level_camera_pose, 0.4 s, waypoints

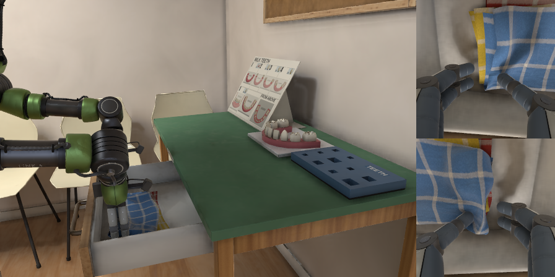R -226 437 672, -1 100 0, 30 0 -95, 32, tips 0 -25 145, 12 24 146, -12 24 146. L -289 435 914, -1 100 0, 30 1 -95, 32, tips 0 25 146, 12 -24 146, -12 -23 147. Base. Camera 1147, -1 30 95, 100 4 0
R444609418499600500530500405032t500500500i500500500m500500500 L428609478499600500530501405032t500500500i500500500m500500500 B500500500

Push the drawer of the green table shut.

R444606417499600500530500405037t500498500i500503500m500503500 L427606479499600500530501405037t500502500i500497500m500497500
